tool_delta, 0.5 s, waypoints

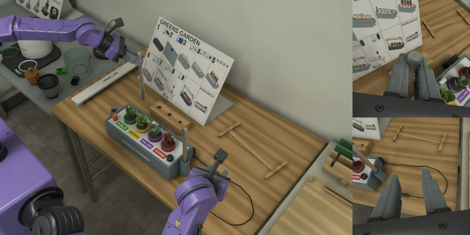R 105 825 565, 31 62 72, 92 0 -40, 32. L -138 830 1062, 80 60 5, 6 0 -100, 15. Base. Camera 1133, 0 73 68, 100 0 0

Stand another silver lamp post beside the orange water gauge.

R500500500500500500500 L436528408499499500485 B500500500
